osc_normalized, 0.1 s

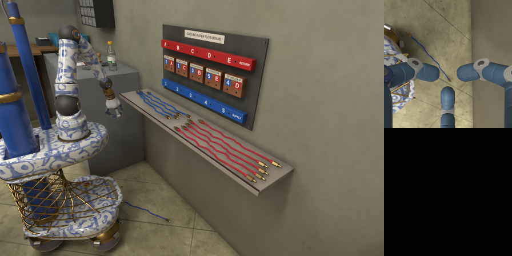R 344 222 660, 22 13 -97, 86 -50 13, 24, tips 0 -20 132, 17 10 133, -18 10 132. Base. Camera 2 -1203 1314, 49 74 -46, 85 -53 4

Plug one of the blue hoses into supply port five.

[-0.001, 0.000, -0.061, 0.000, 0.000, 0.000, 0.66, 0.000, 0.000, 0.000, 0.000, 0.000, 0.000, 0.000, 0.000, 0.000, 0.000, 0.000, 0.000]
